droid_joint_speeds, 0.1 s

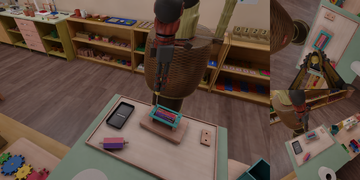R joints -5 -4 42 120 0 22 66, 382 31 933, 0 0 -100, 88 48 0, 24. Torso joints 272. Camera 853 170 1312, -67 -36 -65, -47 88 0

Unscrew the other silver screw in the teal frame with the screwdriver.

[-0.04, 0.03, -0.01, -0.03, -0.10, 0.06, -2.00, 0.89, 0.000]
